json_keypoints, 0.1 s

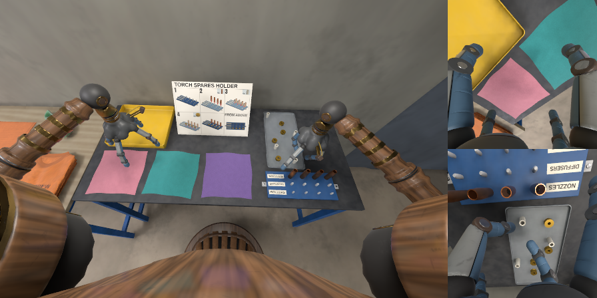R 538 -367 112, 0 0 -100, 76 65 0, 40, tips 0 -33 178, 144 0 159, 0 26 178, -145 0 158. L 528 442 168, 0 0 -100, 0 -100 0, 195, tips 0 110 179, 110 0 179, 0 -110 179, -110 0 179. Base. Camera 103 3 847, 51 2 -86, 3 -100 0
{"right": {"points": [538.2, -367.4, 231.7, 515.1, -387.0, 111.7, 560.5, -348.0, 111.6], "thumb": [0.0, -33.1, 178.0], "index": [144.2, 0.1, 158.6], "middle": [-0.1, 26.3, 177.6], "ring": [-145.4, -0.1, 157.8]}, "left": {"points": [528.2, 441.5, 288.0, 528.1, 333.9, 168.0, 527.9, 549.3, 168.0], "thumb": [0.0, 109.8, 178.8], "index": [109.8, 0.0, 178.8], "middle": [0.0, -109.8, 178.8], "ring": [-109.8, 0.0, 178.8]}, "base": [0.0, 0.0, 0.000]}

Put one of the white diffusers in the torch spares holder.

{"right": {"points": [538.1, -367.5, 231.7, 518.6, -384.1, 111.8, 556.9, -351.0, 111.6], "thumb": [0.0, -25.1, 176.0], "index": [142.2, 0.1, 160.6], "middle": [-0.1, 20.3, 174.6], "ring": [-142.4, -0.1, 160.8]}, "left": {"points": [528.2, 441.4, 288.0, 528.2, 333.8, 167.9, 528.0, 549.2, 168.0]}, "base": [-0.1, -0.1, 0.000]}
